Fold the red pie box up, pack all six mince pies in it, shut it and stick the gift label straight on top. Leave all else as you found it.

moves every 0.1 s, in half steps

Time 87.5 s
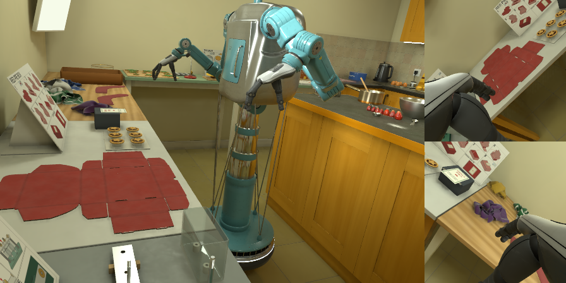C518 R435562709500600500406500467096t515488623i521606624m504606625e519549728 L543546496500600500594500533096t515512623i521394624m504394625e607531549

hold
B500502500
B499509500
B499518501
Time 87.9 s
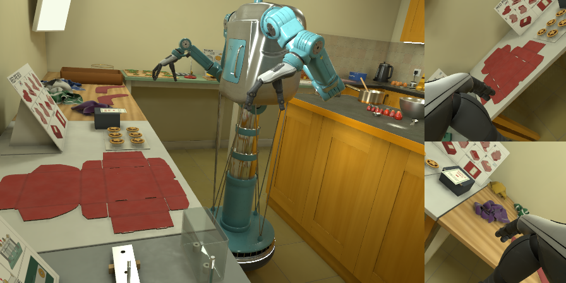C518 R436563708500600500406500467096t515488623i521606624m504606625e519549726 L544546494500600499594500533096t515512623i521394624m504394625e608531548

B498527501
B497535502
B497542502
B496549502
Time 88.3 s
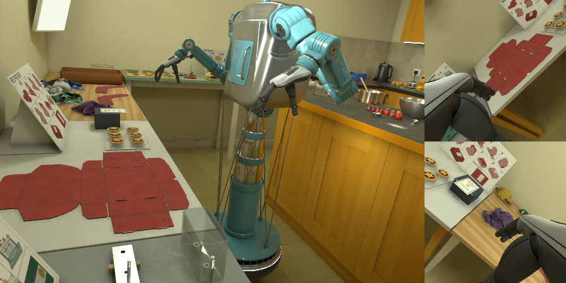C518 R443562691500600500406500467096t515488623i521606624m504606625e525549712 L551546479500600500594500533096t515512623i521394624m504394625e614531534

B496555502
B495559503
B495563503
B495566503
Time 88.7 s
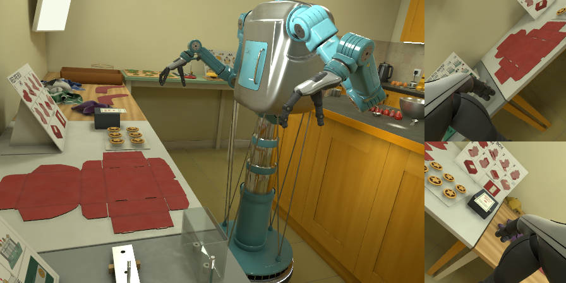C518 R452562669500600500406500466096t515488623i521606624m504606625e535549688 L562546457500600500594500534096t515512623i521394624m504394625e625531511

B495567503
B495567503
B495567503
B495565503
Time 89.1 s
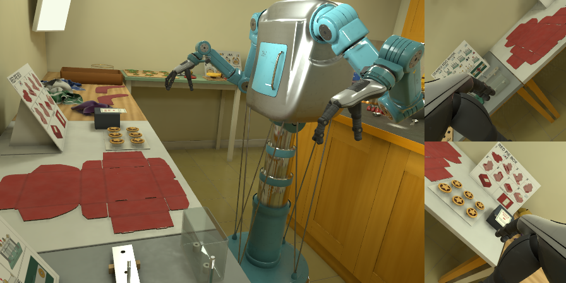C518 R465562636500600500406500465096t515488623i521606624m504606625e546549660 L578546426500600500594500535096t515512623i521394624m504394625e639531484

B495562502
B495558502
B496553502
B497546502
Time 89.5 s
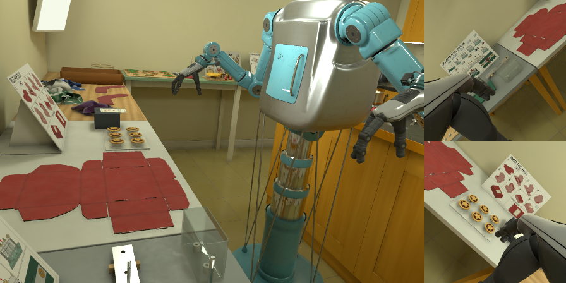C518 R476562613500600500407500464096t515488623i521606624m504606625e557549636 L589546403500600500593500536096t515512623i521394624m504394625e650531460

B497539502
B497532502
B498524501
B499516500
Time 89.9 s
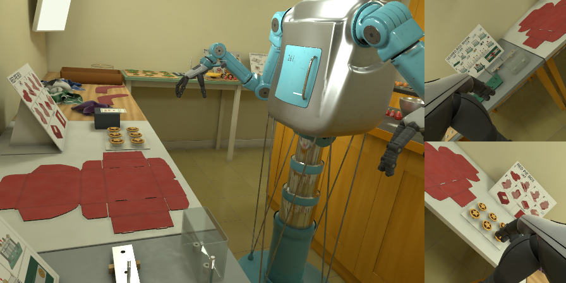C518 R481562600500600500407500464096t515488623i521606624m504606625e563549622 L596546391500600500593500536096t515512623i521394624m504394625e657531447

hold
hold
hold
hold
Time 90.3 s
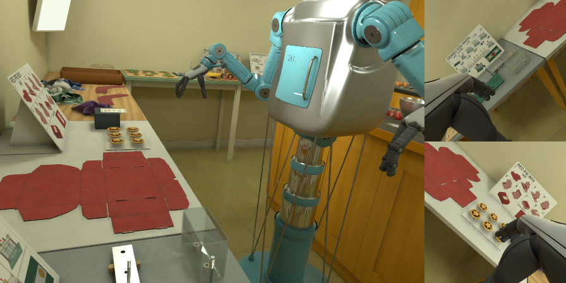C518 R481562600500600500407500464096t515488623i521606624m504606625e563549621 L596546391500600500593500536096t515512623i521394624m504394625e658531446

hold
hold
hold
hold
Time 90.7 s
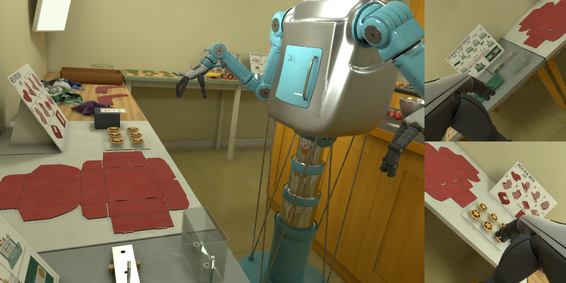C518 R481562600500600500407500464096t515488623i521606624m504606625e563549621 L596546390500600500593500536096t515512623i521394624m504394625e658531445

hold
hold
R500498500e494508502 L500498500e501506496
Re491514503 Le499510492
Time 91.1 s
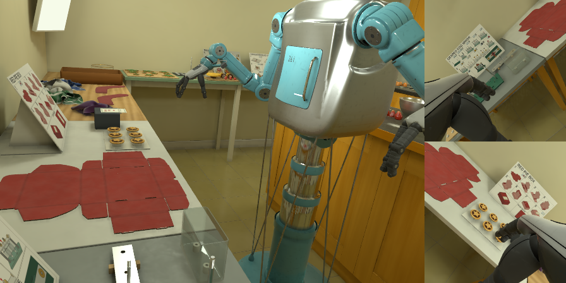C518 R481562600500600500407500464096t515488623i521606624m504606625e563550621 L596546390500600500593500536096t515512623i521394624m504394625e658532445

Re489516504 Le499512492
Re487516505 Le498512490
Re485518505 Le498514488
Re481522507 Le498516488
